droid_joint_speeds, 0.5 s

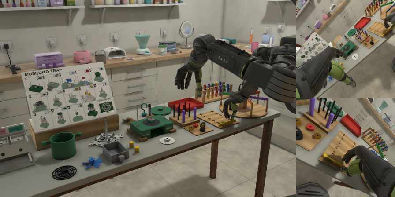R joints 76 6 -117 110 37 -91 128, 368 22 40, -1 -1 -100, 98 -19 -1, 16, tips 15 32 125, 24 62 125, 7 62 125, -10 40 66, -21 39 59. L joints 94 117 -76 122 107 -69 -15, 289 452 311, 0 0 -100, -94 35 0, 96, tips 15 12 123, 21 -106 124, 4 -106 125, -13 -107 122, -28 -104 102. Torso joints 441. Base. Camera -386 1272 646, 71 -62 -33, -66 -75 -2

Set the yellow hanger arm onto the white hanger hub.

[-0.06, 0.00, -0.04, -0.05, -0.09, 0.04, 0.02, 0.83, 0.000, 0.000, 0.000, 0.000, 0.000, 0.000, 0.000, 0.000, 0.000, 0.000, 0.000, 0.000, 0.000, 0.000, 0.000, 0.00, 0.00, 0.00, 0.00, 0.00, 0.00, 0.00, 0.00, 0.000, 0.000, 0.000, 0.000, 0.000, 0.000, 0.000, 0.000, 0.000, 0.000, 0.000, 0.000, 0.000, 0.000, 0.000, 0.000, 0.000, 0.000, 0.000]
